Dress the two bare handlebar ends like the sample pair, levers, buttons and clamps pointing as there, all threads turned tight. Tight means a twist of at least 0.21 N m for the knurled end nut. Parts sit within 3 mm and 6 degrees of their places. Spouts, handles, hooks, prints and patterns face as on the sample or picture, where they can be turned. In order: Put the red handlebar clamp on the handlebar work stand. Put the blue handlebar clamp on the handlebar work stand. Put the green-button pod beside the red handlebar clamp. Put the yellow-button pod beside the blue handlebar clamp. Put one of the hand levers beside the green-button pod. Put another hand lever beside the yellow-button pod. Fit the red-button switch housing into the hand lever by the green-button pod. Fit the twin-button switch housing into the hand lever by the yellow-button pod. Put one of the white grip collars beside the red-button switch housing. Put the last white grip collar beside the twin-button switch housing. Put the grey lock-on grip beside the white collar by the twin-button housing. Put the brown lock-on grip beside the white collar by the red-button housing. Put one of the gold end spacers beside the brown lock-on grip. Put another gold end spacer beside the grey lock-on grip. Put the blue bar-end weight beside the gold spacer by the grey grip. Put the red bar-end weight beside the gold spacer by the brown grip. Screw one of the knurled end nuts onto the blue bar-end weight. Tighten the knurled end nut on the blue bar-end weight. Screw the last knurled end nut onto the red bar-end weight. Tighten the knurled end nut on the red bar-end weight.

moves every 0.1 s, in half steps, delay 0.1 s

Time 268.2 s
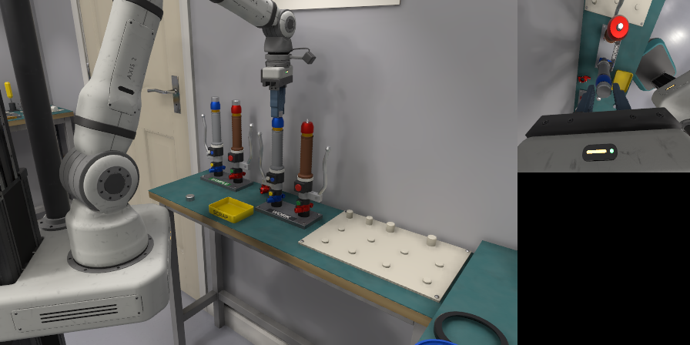C521 R513555510501600500471500404033e450471446

R500500500500384500500
R498498499500382500500
R500498500502382501500
R500500500502382501500
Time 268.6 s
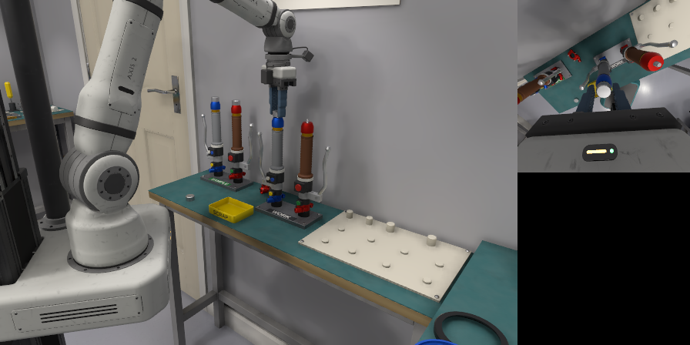C521 R513555510500600500555500416033e450471446

R501500498500382500500
R500500500500382500500
R500500500500382500500
R500500500501382498500
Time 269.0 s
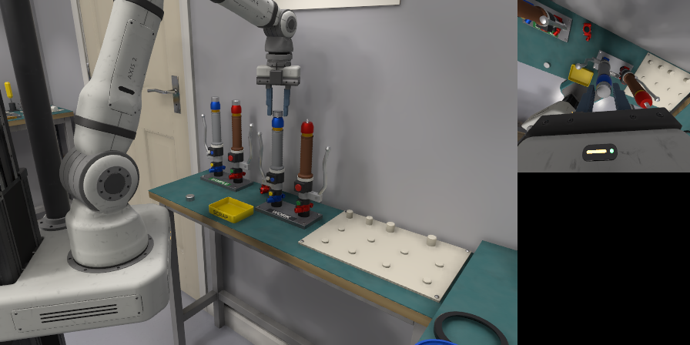C521 R513555510499600500599501489033e450471446

R500500500501382498500
R500500500500384500500
R500500500500384500500
R500500500502382501500
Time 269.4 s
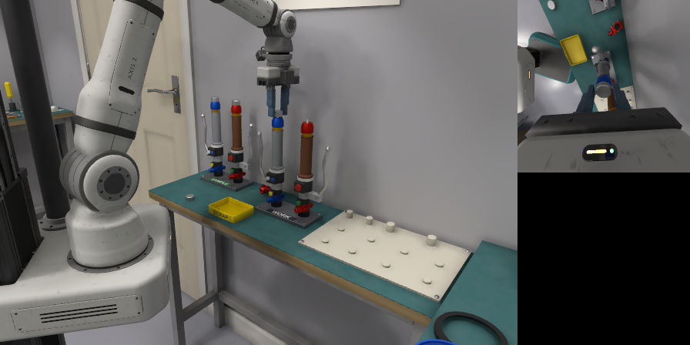C521 R513555510500600500573500569033e450471446

R498498499502382501500
R500500500500382500500
R500500500501382498500
R500500500502390501489
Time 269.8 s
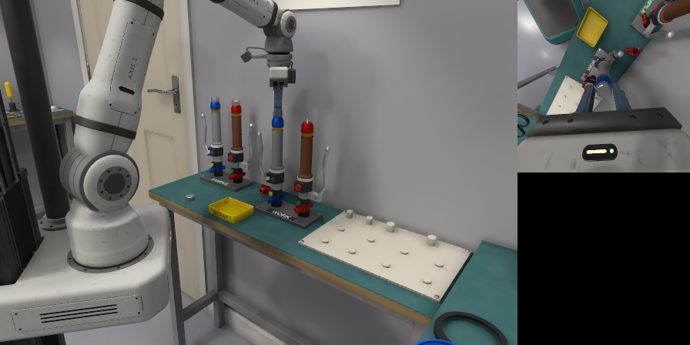C521 R513555510500600500493500600033e450471446

R500498500500424500500
R500500500500462500500
R500500500500486500500
hold
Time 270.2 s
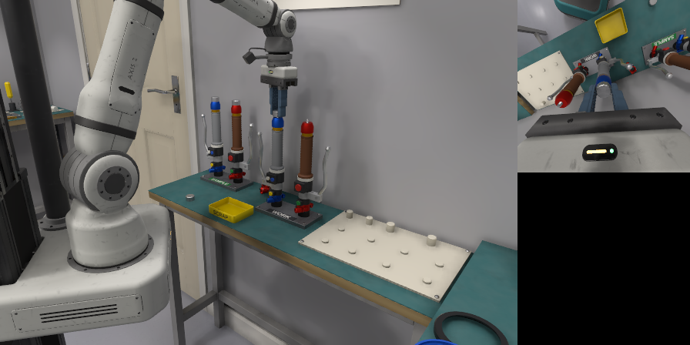C521 R513555510500600500448500585027e450471446

hold
R498500499500500500493
R498500499500500500504
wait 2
R498500499500548500500
R498500499500598500500
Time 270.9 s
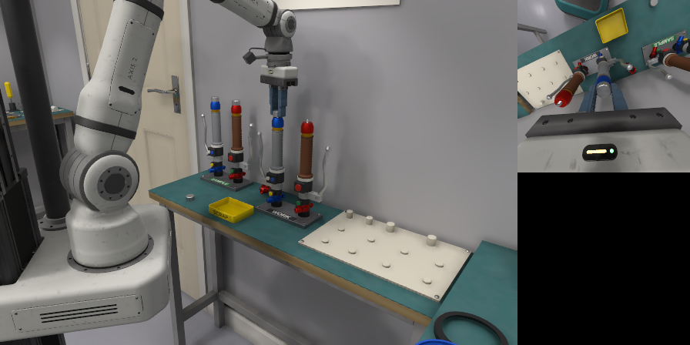C521 R513555510500600500447500585027e450471446

R498500499500616500500
R498500499500618500500
R498500499499620502500
R498500499497620501500
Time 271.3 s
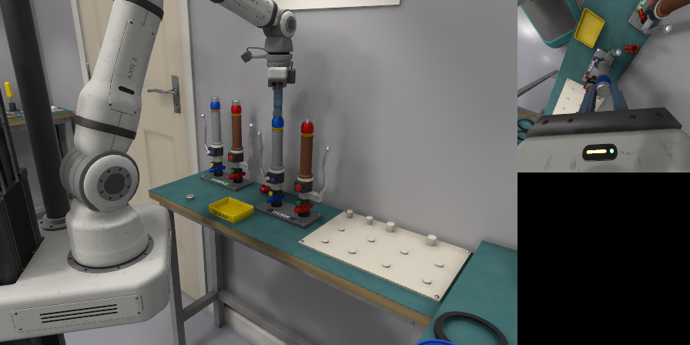C521 R513555510500600500522500597027e450471446

R500500500497618501500
R500500500499616502500
R500500500500618500500
R500500500499618502500
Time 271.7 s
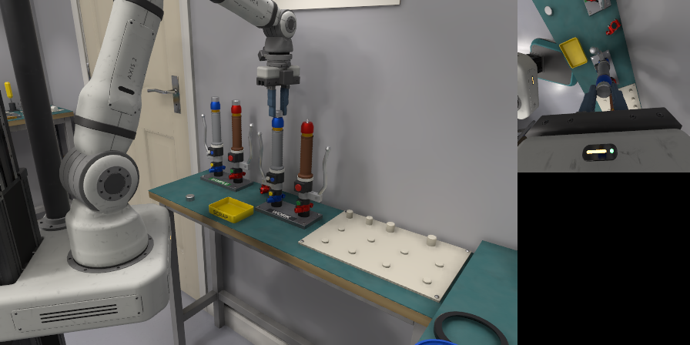C521 R513555510500600500589500545027e450471446

R500500500499618502500
R500500500498618499500
R500500500498618499500
R500500500500618500500
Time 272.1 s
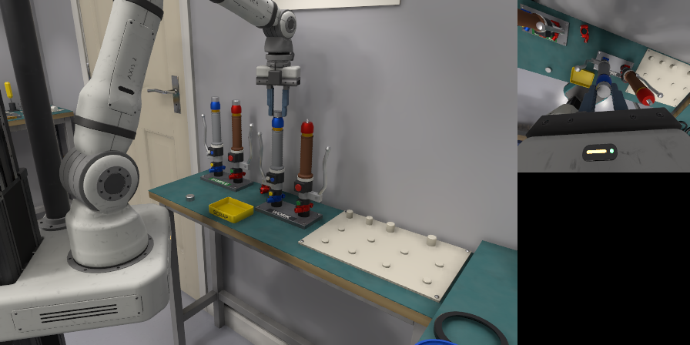C521 R513555510500600500591500459027e450471446

R500500500500618500500
R500500500500618500500
R500500500499618502500
R500500500499618502500
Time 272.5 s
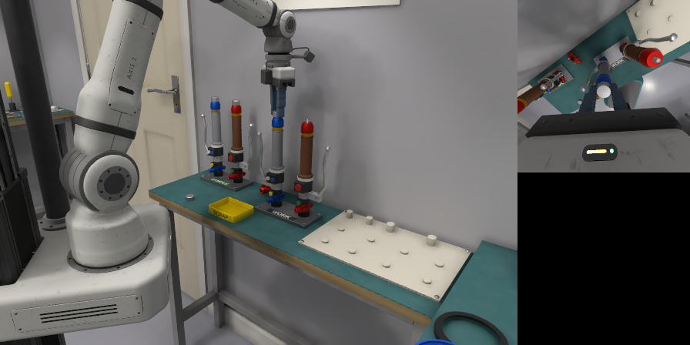C521 R513555510500600500527500404027e450471446

R500500500498618499500
R500500500498616499500
R500500500499616502500
R500500500499618502500
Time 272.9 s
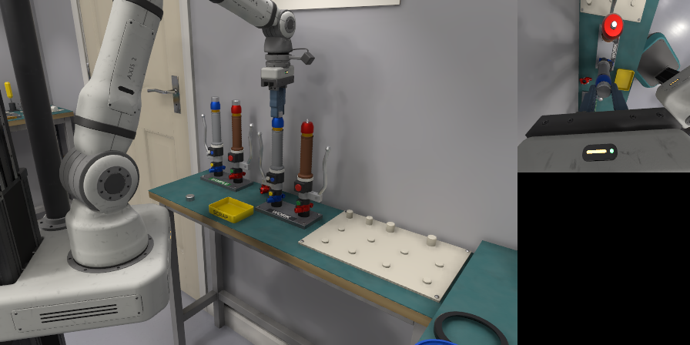C521 R513555510501600500444500417027e450471446

R501500498497618501500
R501500498498618499500
R501500498500618500500
R500500500500612500510
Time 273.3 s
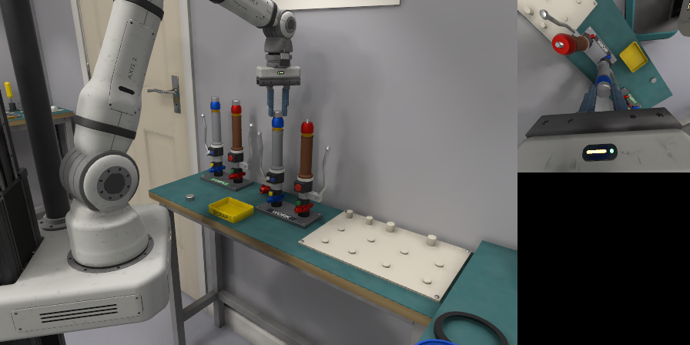C521 R513555510500600500400500491027e450471446

R500500500500578500506
hold
R500500500500466500500
R500500500500410500500
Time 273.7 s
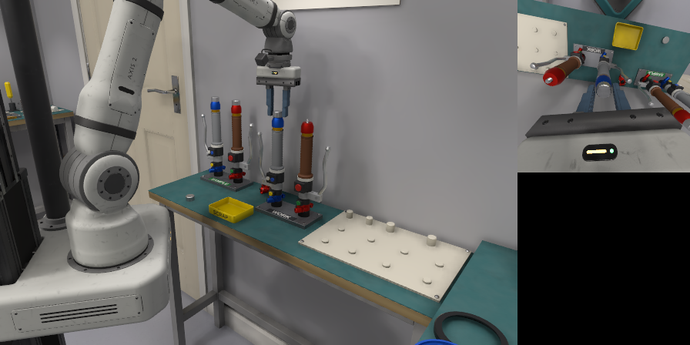C521 R513555510500600500411500545033e450471446

R500500500500386500500
R498500499500382500500
R498498499500382500500
R500498500502382501500
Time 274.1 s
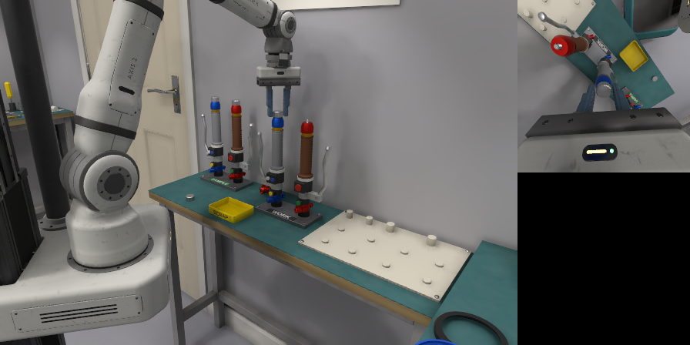C521 R513555510500600500404500472033e450471446

R500500500502382501500
R500500500500382500500
R500500500500382500500
R500500500502382501500
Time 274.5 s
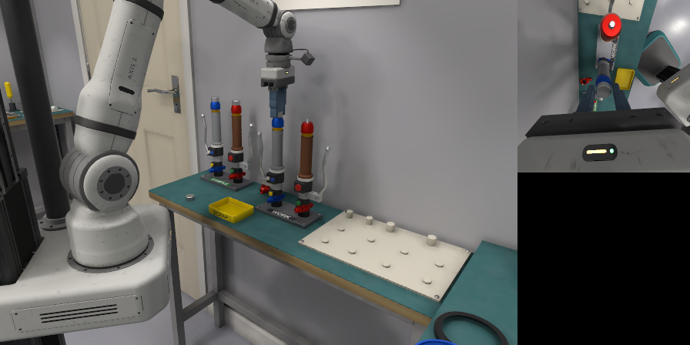C521 R513555510500600500460500408033e450471446

R501500498502384501500
R500500500501384498500
R500500500501382498500
R500498500500382500500
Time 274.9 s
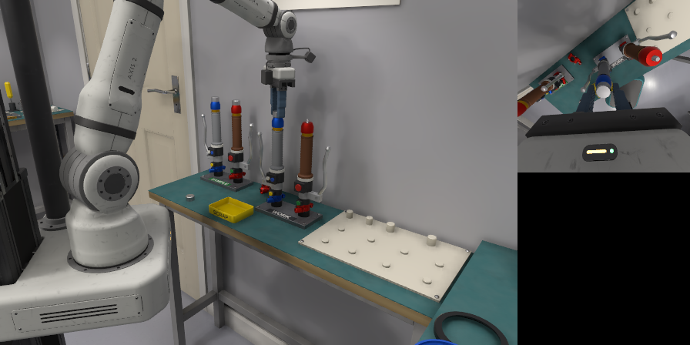C521 R513555510500600500545500411033e450471446

R500498500500382500500
R500500500500382500500
R498500499500382500500
R500500500502382501500
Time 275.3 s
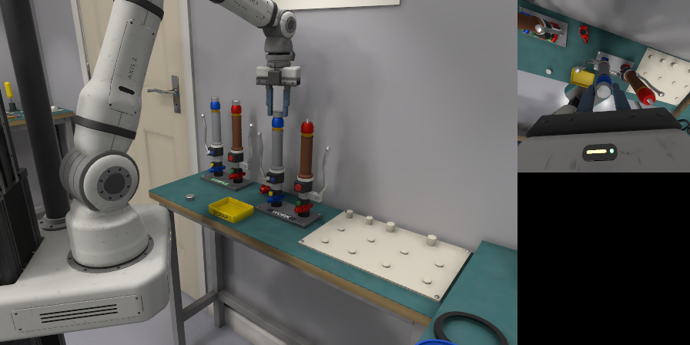C521 R513555510500600500597500478033e450471446

R500500500502382501500
R500500500500382500500
R500500500501382498500
R500500500501384498500
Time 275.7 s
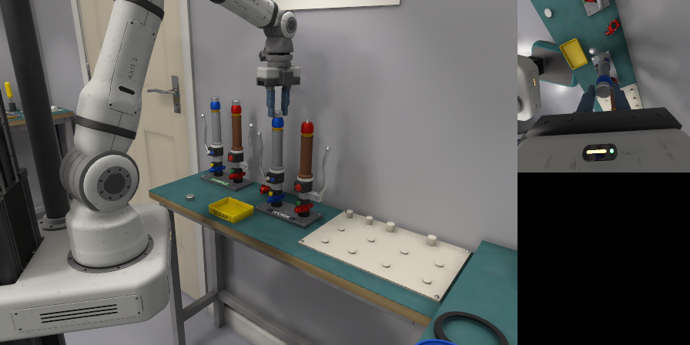C521 R513555510500600500579501561033e450471446

R501498498500384500500
R500498500500382500500
R500500500502382501500
R498500499502390501489
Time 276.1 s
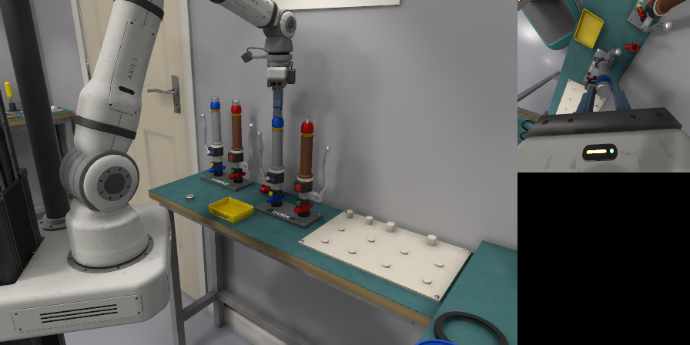C521 R513555510500600499504501600033e450471446

R500500500500424500500
R500500500500460500500
hold
hold
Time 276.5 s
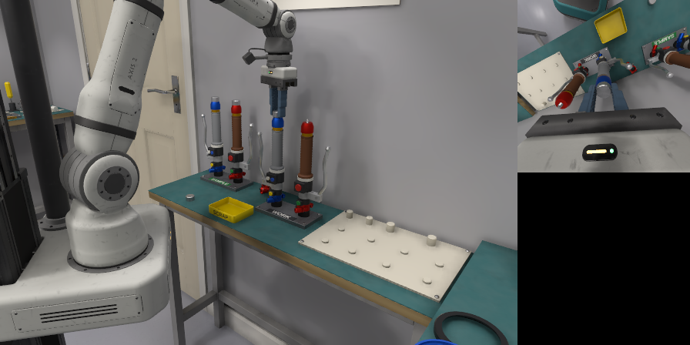C521 R513555510500600500448500586027e450471446

R500500500500500500500
R500500500500500500493
R500500500500500500504
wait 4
R500502500
hold
hold
R500502500500548500500
R500502500500598500500
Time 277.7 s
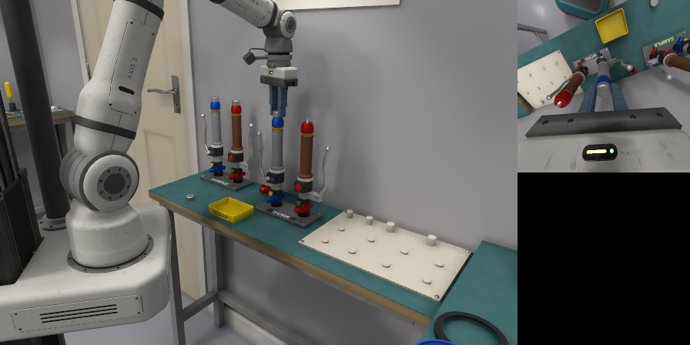C521 R513555510500600500450500587027e450471446

R500502500500618500500
R500502500500618500500
R500502500498618499500
R500502500498620499500
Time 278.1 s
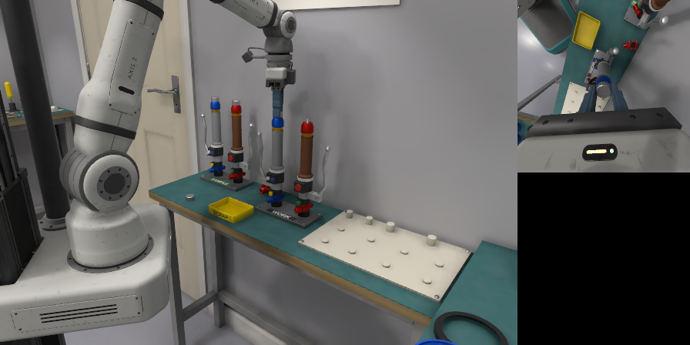C521 R513555510500600500533500594027e450471446

R500502500499620502500
R500502500499618502500
R500502500499618502500
R500502500497618501500
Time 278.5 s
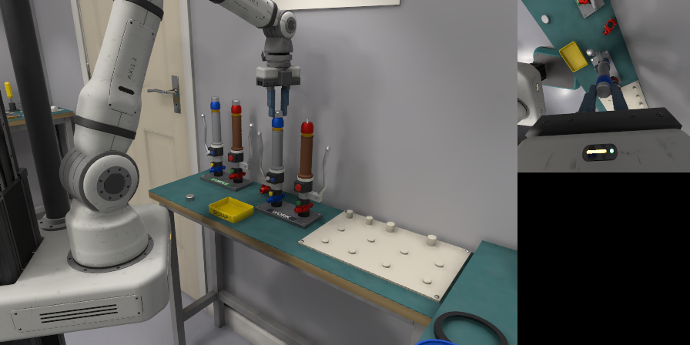C521 R513555510500600500594500534027e450471446

R500502500497618501500
R500502500499618502500
R500502500500618500500
R500502500500616500500
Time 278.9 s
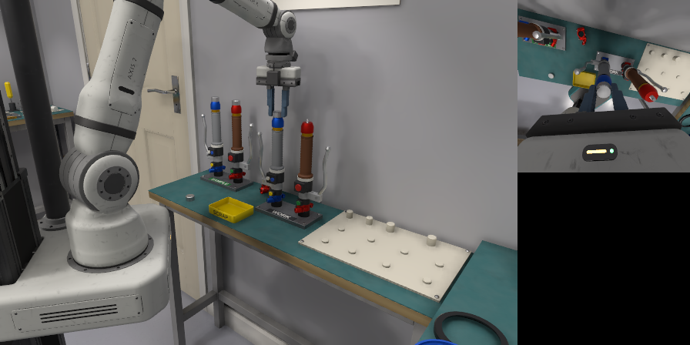C521 R513555510500600500586500449027e450471446

R500502500500616500500
R500502500500618500500
R500502500499618502500
R500502500499618502500
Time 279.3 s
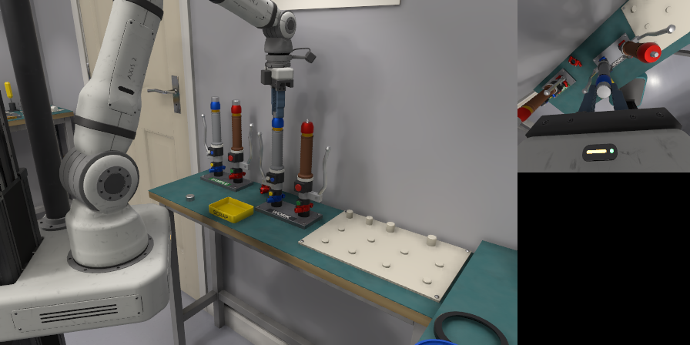C521 R513555510500600501517500401027e450471446

R500502500498618499500
R500502500498618499500
R500502500499618502500
R500502500499618502500
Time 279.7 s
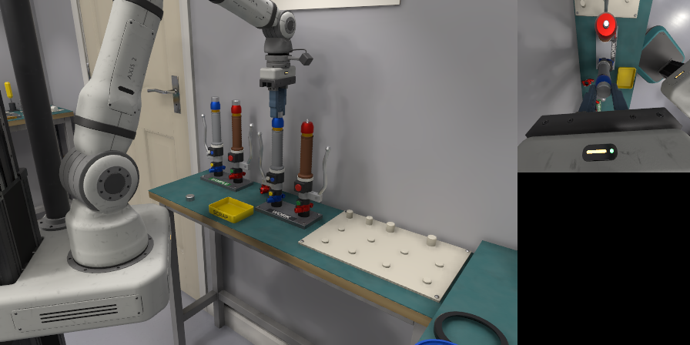C521 R513556510501600500435501424027e450471446

R500502500499618502500
R500502500498618499500
R500502500497618501500
R500502500499610502510
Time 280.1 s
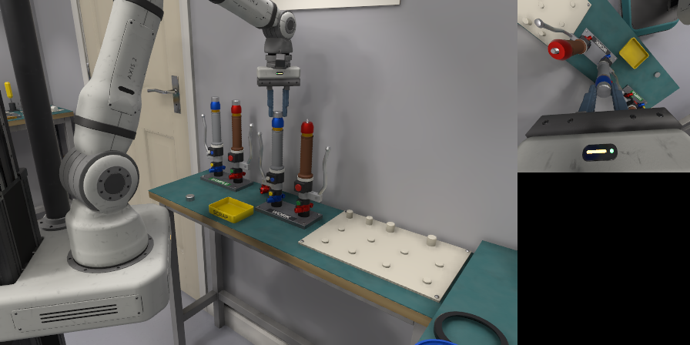C521 R513556510500600500400500502027e450471446

R500502500500576500506
hold
R500500500500466500500
R500498500500412500500
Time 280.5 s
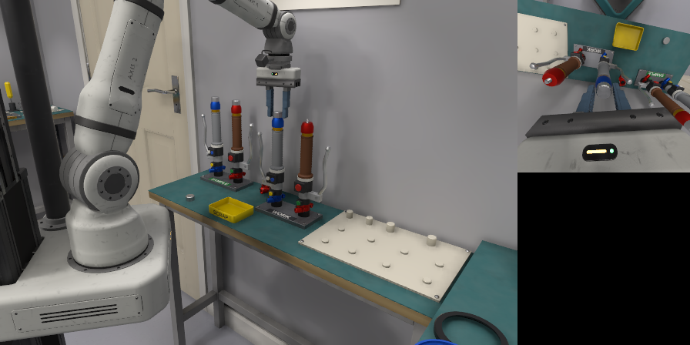C521 R513556510500600500409500542033e450471446

R500498500500388500500
R500500500502382501500
R500500500502382501500
R500500500500382500500
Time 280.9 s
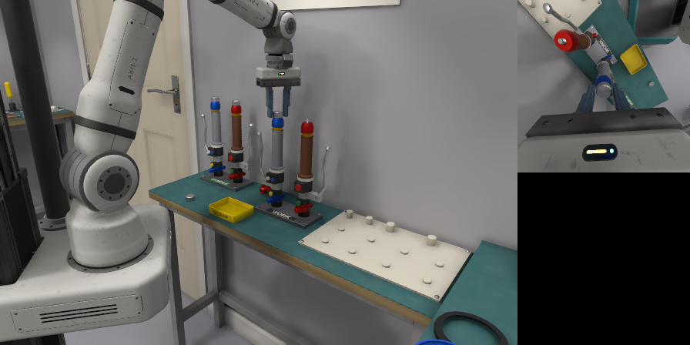C521 R513556510500600500408500462033e450471446

R498500499500382500500
R498500499502382501500
R500498500502382501500
R500498500500382500500
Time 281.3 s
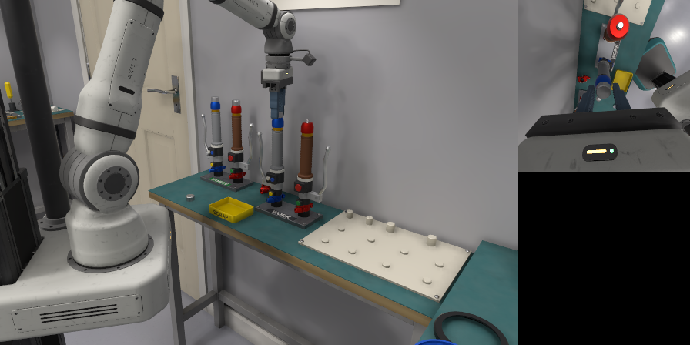C521 R513556510500600500470500404033e450471446

R500500500500382500500
R500500500502382501500
R500500500502384501500
R500500500501384498500
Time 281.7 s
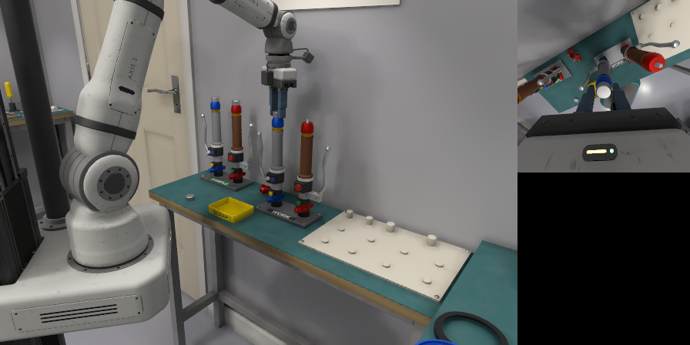C521 R513556510499600500555501416033e450471446

R500500500501382498500
R500500500500382500500
R501500498500382500500
R500500500500382500500
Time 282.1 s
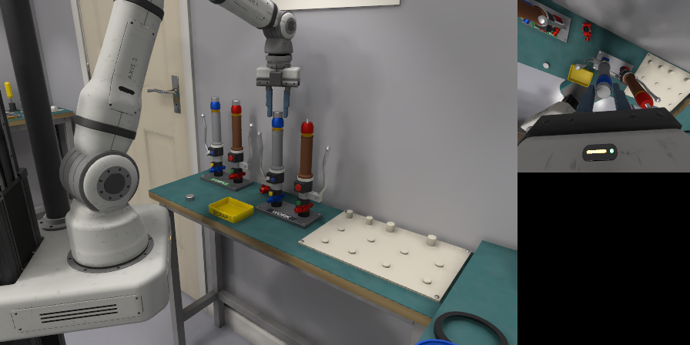C521 R513556510500600500599500488033e450471446

R498498499502382501500
R500500500502382501500
R500500500501382498500
R500500500501382498500
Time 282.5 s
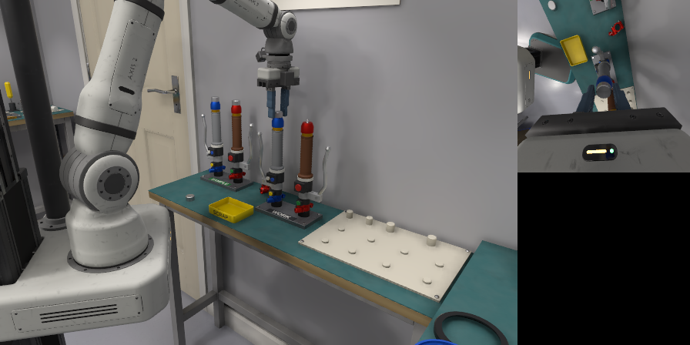C521 R513556510500600500572500569033e451471446

R500498500500384500500
R500500500500384500500
R500500500502382501500
R500500500502388501489
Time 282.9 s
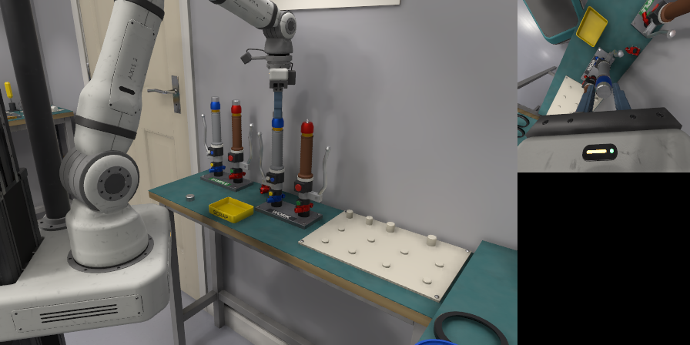C521 R513556510500600500493500600033e450471446

R501500498500424500500
R500500500500462500500
R498498499500486500500
hold
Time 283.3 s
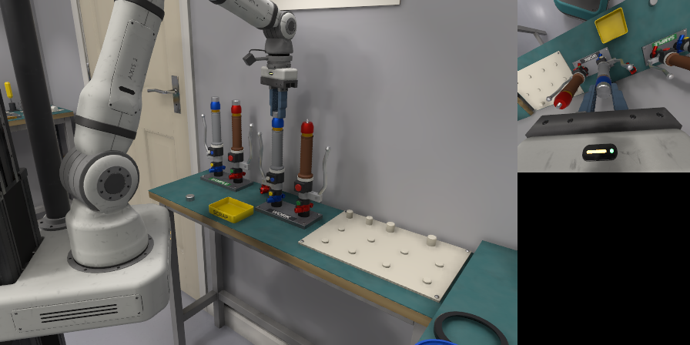C521 R513556510500600500448500585027e450471446

hold
R500498500500500500493
R500498500500500500504
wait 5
R498496499
hold
hold
R498496499500548500500
R498496499500598500500
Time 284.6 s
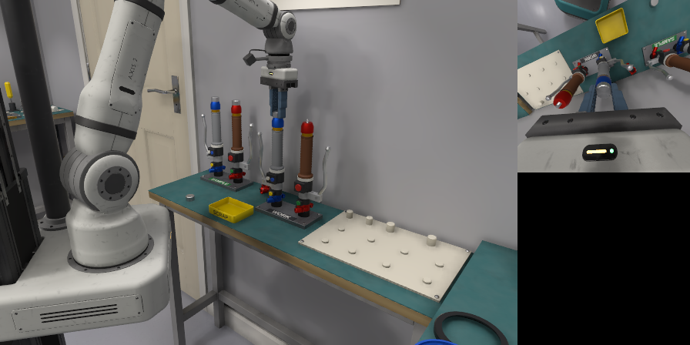C521 R513556510500600500447500585027e450471446

R498496499500616500500
R498496499498618499500
R500496500498618499500
R500496500500618500500
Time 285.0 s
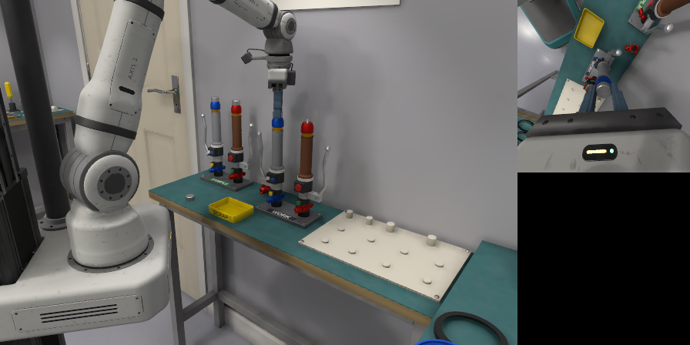C521 R513556510500600500523500597027e450471446

R500496500500618500500
R500498500499618502500
R500498500499618502500
R500498500497618501500
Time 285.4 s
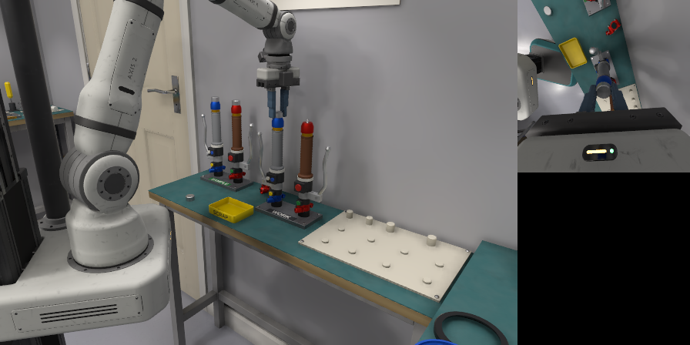C521 R513556510500600500590500544027e450471446

R500498500497618501500
R500498500500618500500
R500498500500618500500
R500498500500618500500
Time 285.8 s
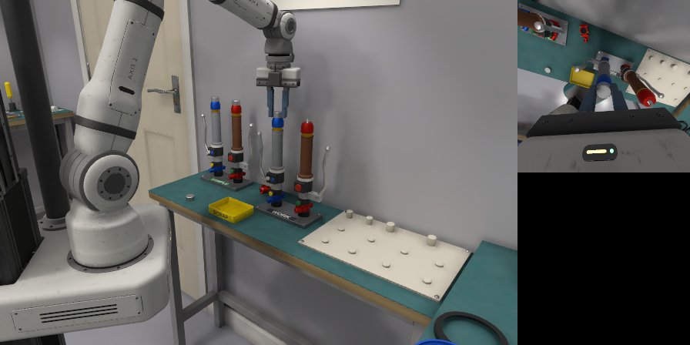C521 R513556510500600500591500459027e450471446

R500498500500618500500
R500498500500618500500
R500498500500616500500
R500498500497616501500
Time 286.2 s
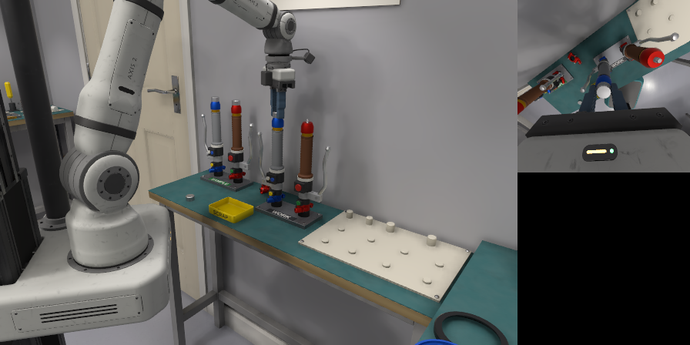C521 R513556510500600500527500404027e450471446

R500498500497618501500
R500498500500618500500
R500498500500618500500
R500498500498618499500
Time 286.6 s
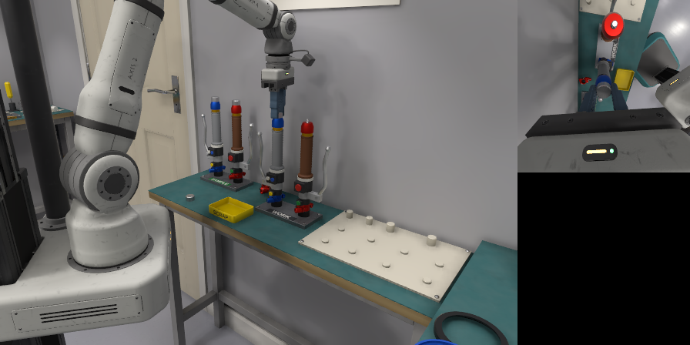C521 R513556510500600500443500418027e450471446

R501498498498618499500
R501498498500618500500
R501498498500618500500
R501498498499612502510
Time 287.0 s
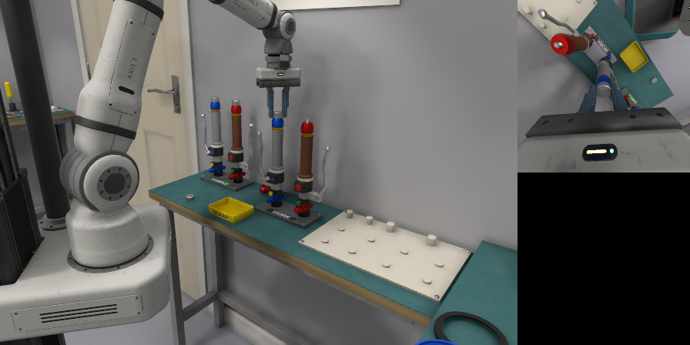C521 R513556510500600500400500491027e450471446

R500498500499578502506
hold
R498500499498466499500
R498500499500410500500
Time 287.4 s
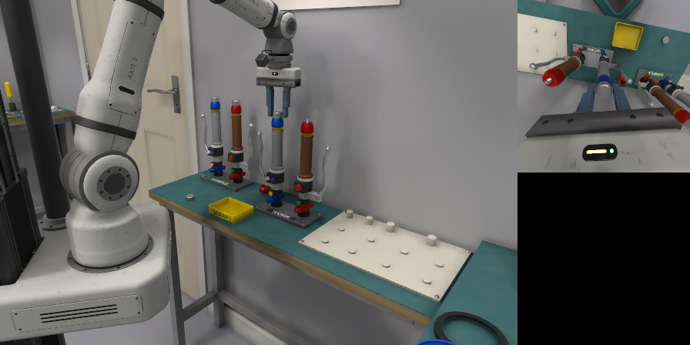C521 R513556510500600500411500546033e450471446

R500500500500386500500
R500500500500382500500
R500500500502382501500
R500498500502382501500
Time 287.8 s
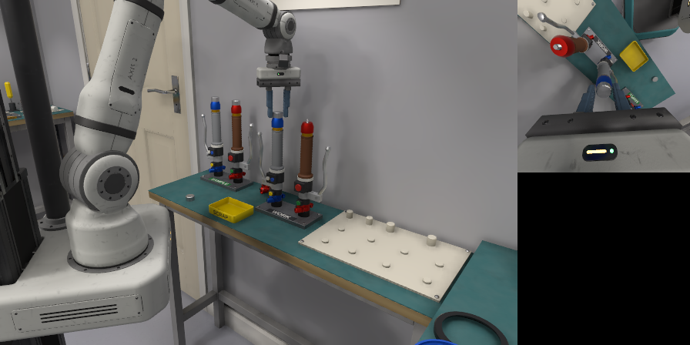C521 R513556510500600500404500472033e450471446

R500498500500382500500
R500500500500382500500
R500500500502384501500
R500500500502384501500
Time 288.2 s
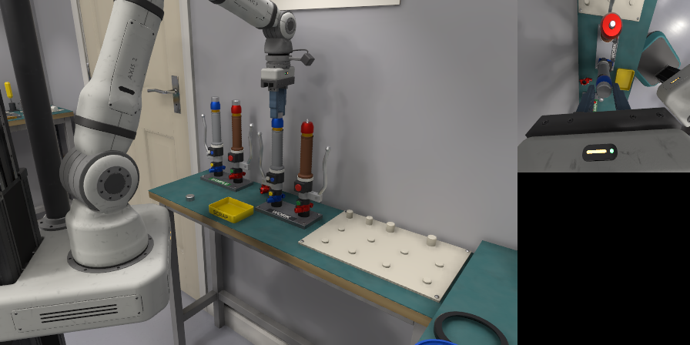C521 R513556510500600500460500408033e450471446

R498500499500382500500
R498500499500382500500
R500500500502382501500
R500500500502382501500
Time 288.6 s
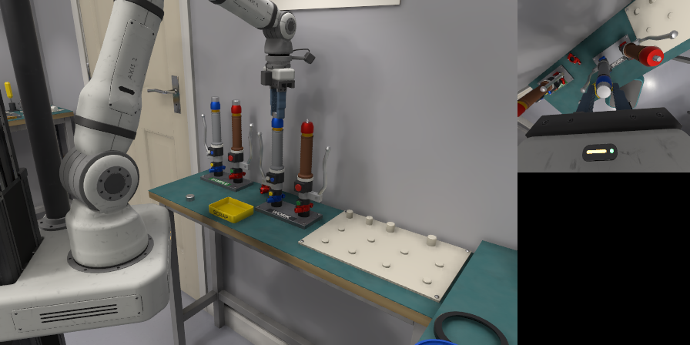C521 R513556510500600500545500411033e450471446

R500500500501382498500
R500498500501382498500
R500498500500382500500
R500500500500382500500
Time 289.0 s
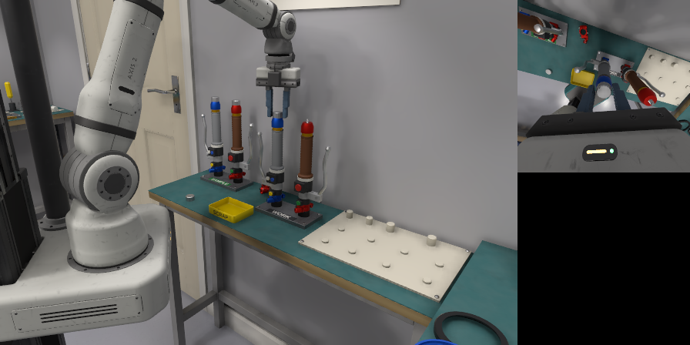C521 R513556510500600500597500478033e450471446

R500500500500382500500
R500500500502384501500
R500500500502384501500
R501500498500382500500
